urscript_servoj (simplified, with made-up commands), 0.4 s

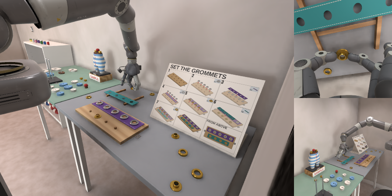R joints -2 70 40 71 -66 65 -51, 679 275 53, 1 0 -100, 11 99 0, 26, tips 0 -27 158, 30 111 168, 0 22 160, -30 111 167. Torso joints 864. Camera 108 -553 435, 59 70 -41, 77 -64 1
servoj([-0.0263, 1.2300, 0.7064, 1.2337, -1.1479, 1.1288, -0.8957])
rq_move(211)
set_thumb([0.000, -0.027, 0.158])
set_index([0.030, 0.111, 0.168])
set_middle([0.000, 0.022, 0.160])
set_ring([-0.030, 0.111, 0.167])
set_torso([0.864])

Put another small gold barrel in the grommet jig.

servoj([0.0629, 1.0828, 0.7252, 1.6313, -1.1896, 0.9529, -0.5985])
rq_move(236)
set_thumb([0.000, -0.025, 0.158])
set_index([0.030, 0.110, 0.168])
set_middle([0.000, 0.020, 0.159])
set_ring([-0.030, 0.110, 0.168])
